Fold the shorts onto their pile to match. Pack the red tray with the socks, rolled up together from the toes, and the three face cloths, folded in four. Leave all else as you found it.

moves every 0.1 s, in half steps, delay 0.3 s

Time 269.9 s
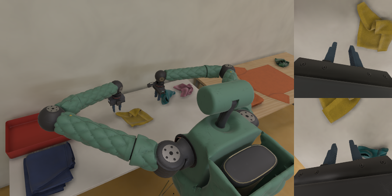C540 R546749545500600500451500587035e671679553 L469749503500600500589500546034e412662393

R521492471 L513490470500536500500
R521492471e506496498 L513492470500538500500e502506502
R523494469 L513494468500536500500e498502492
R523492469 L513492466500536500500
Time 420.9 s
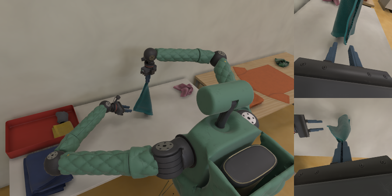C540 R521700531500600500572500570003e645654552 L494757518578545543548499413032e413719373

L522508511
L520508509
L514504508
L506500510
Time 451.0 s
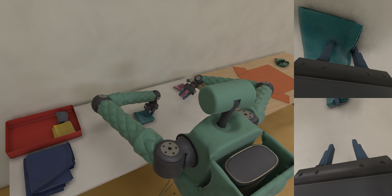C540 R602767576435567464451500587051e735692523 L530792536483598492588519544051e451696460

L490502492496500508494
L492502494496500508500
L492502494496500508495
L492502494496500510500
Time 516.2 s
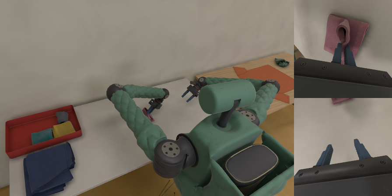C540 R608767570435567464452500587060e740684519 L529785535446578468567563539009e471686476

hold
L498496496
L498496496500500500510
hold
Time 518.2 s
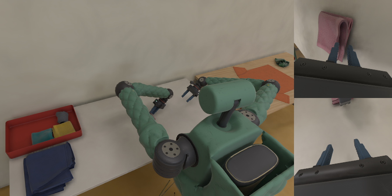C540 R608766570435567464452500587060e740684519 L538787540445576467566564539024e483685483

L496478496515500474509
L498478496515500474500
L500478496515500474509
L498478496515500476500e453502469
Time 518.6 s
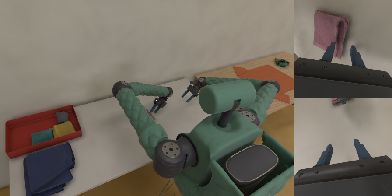C540 R608767570435567464452500587060e740684519 L540784541454585473573553543051e479684480

L496480496515500476500e455502469
L498482498512500482500
L498490496506500490500
hold
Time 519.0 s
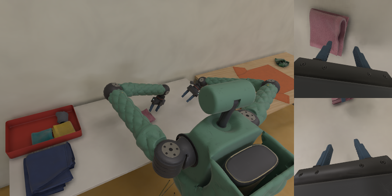C540 R608766570435567464452500588060e740684519 L540780541470594482581535547060e467683473

hold
L498502498500500498503
L486514490502500494500
L472528481506500490506
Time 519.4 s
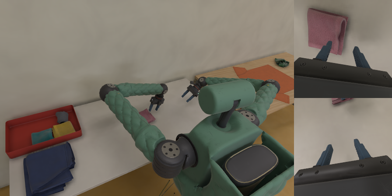C540 R608766570435567464452500587060e740684519 L539779541476596486583528549060e462683470

L463536477508498488500
L466536481508500486500
L480528487
L494518496
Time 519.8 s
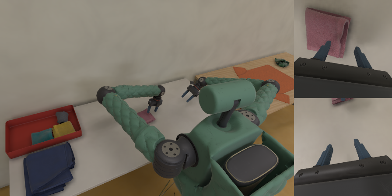C540 R608767570435567464452500587060e740684519 L536783539481597489584522549066e458685466

L502514498e514514510
L500516498e510510508
L498514496
L498514496500500500492
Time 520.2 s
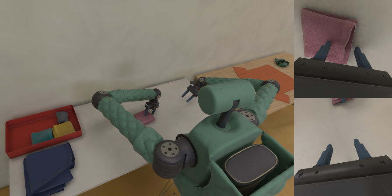C540 R608766570435567464452500588060e740684519 L532788537486599491585517550066e452690461

L496504496500500502500
L492504494498500504485
L490504492498500504500
L492502492498498504490
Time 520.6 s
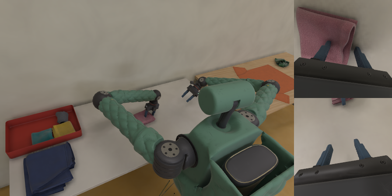C540 R608766570435567464452500587060e740685519 L532792537485599491585517550066e453691462

L490502492496498506490
L492500492496500508495
L492502492496500508500
L492502492496500508494
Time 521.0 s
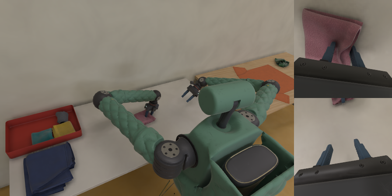C540 R608767570435567464452500587060e740685519 L531792536482598490584521550041e453691462

L490502492496500508500
L492502494496500508496
L492502494494500508500
L492502494494500510500
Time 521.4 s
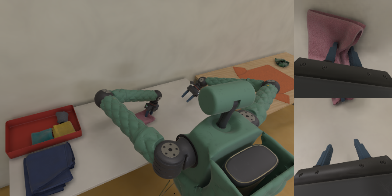C540 R608767570435567464452500587060e740685519 L529792535476596486583527549031e455690464

L492502494
L492502494498500504493
L490502492496500508500
L490500492494500512495
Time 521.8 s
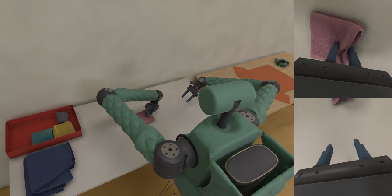C540 R608767570435567464452500587060e740685519 L529792535471594483581534548028e458689466

L492500492492500514500
L492500492490500516490
L494500492492500516490e539500529
L494500494494500512492
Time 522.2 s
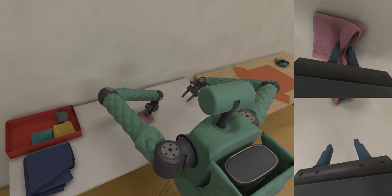C540 R608766570435567464452500587060e740685519 L527792534466592480579540547020e460688468

L496500496496500506493
L496500496498500502494
L498500496500500500494
L498500496500500500493
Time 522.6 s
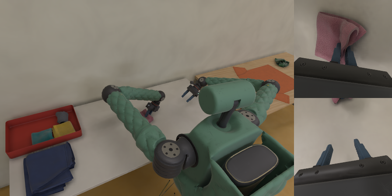C540 R608767570435567464452500587060e740684519 L527791534457587475575549544013e465686471

hold
hold
hold
hold
L494484494
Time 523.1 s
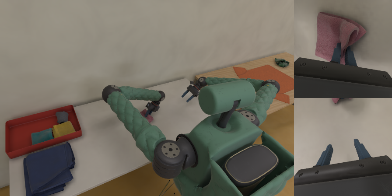C540 R608766570435567464452500587060e740684519 L527791534457587475575549544013e465686472

L492466492
L490454492
L490454492
L494470494
L498488496
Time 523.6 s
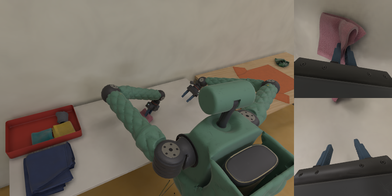C540 R608767570435567464452500587060e740685519 L526788533457587475575549544012e464684471

hold
hold
L500496498500500502500
hold
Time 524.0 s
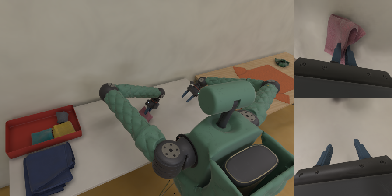C540 R608766570435567464452500587060e740684519 L525783532458587475575549544012e462681469

hold
L492484494
L484470492e496488498
L480460489e492480494
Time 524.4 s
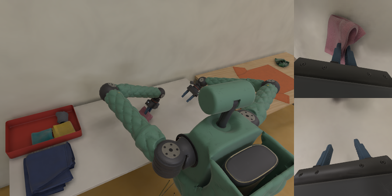C540 R608767570435567464452500587060e740684519 L525783533457587475575550544012e462681470

Re488500512 L478460489e492480494
L478462489e490484492
Re490512510 L478460489e492484494
L476458489498502502500e492478492
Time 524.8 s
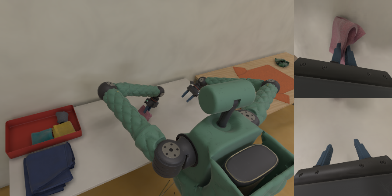C540 R608766570435567464452500587060e740684519 L522778532457587475575550544012e459677468

L476462487
L474454489500504502500
L472456485500504500500
L470456485500504500500
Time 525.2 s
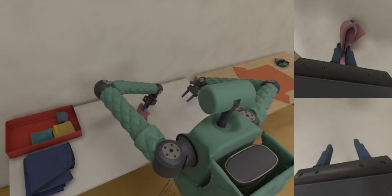C540 R608767570435567464452500587060e740685519 L518771530457587475575550544012e456672464

L470456487498504500500
L468456485498504502500
L470456485500504502500e486478484
L480470491e494484492
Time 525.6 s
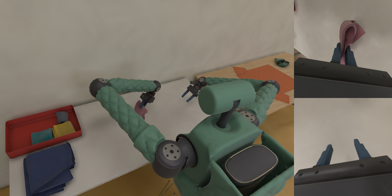C540 R608766570435567464452500587060e740685519 L512762528456587476576550542012e451666459

L494488496e504498504
Le508510510
L500496498
hold
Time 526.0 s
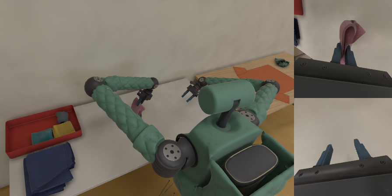C540 R608766570435567464452500587060e740685519 L507754526456587478577550540012e447661454

hold
hold
hold
hold
